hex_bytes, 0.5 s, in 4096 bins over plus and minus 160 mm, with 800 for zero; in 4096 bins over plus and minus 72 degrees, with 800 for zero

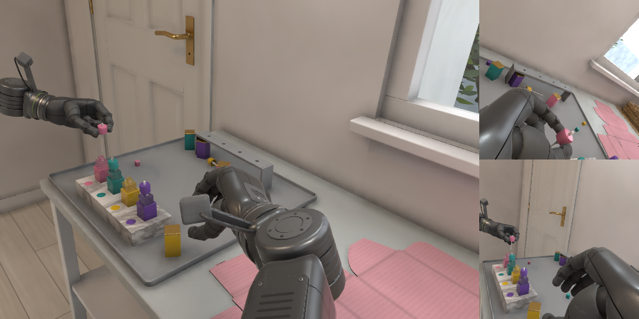R -40 313 461, -54 70 47, 10 -50 86, 36, tips 15 21 124, 21 72 125, 4 72 125, -12 73 122, -28 75 109. L -278 329 780, 65 27 -71, -74 0 -68, 4, tips 15 -34 124, 15 -63 125, 7 -45 63, -10 -43 56, -22 -42 51. Base. Camera 472, 2 44 90, 100 -5 0

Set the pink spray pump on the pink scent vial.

8008008008008008009E58008008008008008008008008008008008008008008008A88978698149947FFFFF800800800800800800800800800800800800800800800800800800
